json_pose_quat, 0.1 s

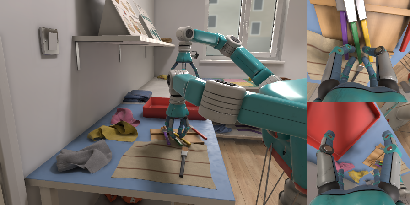R 505 -284 229, 0 0 -100, 0 100 0, 126, tips 0 -73 123, 72 0 123, 0 72 123, -72 0 123. L 512 40 48, 0 0 -100, -45 -89 0, 27, tips 0 20 123, 20 0 123, 0 -20 123, -20 0 123. Base. Camera 464 826 371, 17 -95 -24, -98 -18 0
{"right": {"position": [0.505, -0.284, 0.229], "rotation": [0.001, 0.000, -1.000, 0.000], "gripper": 0.126, "thumb": [0.000, -0.073, 0.123], "index": [0.072, 0.000, 0.123], "middle": [0.000, 0.072, 0.123], "ring": [-0.072, 0.000, 0.123]}, "left": {"position": [0.512, 0.040, 0.048], "rotation": [0.000, -0.973, 0.230, 0.001], "gripper": 0.027, "thumb": [0.000, 0.020, 0.123], "index": [0.020, 0.000, 0.123], "middle": [0.000, -0.020, 0.123], "ring": [-0.020, 0.000, 0.123]}, "base": [0.000, 0.000, 0.000]}

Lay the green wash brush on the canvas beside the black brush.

{"left": {"position": [0.515, 0.037, 0.046], "rotation": [0.000, -0.978, 0.209, 0.002], "index": [0.021, 0.000, 0.123], "ring": [-0.019, 0.000, 0.123]}}
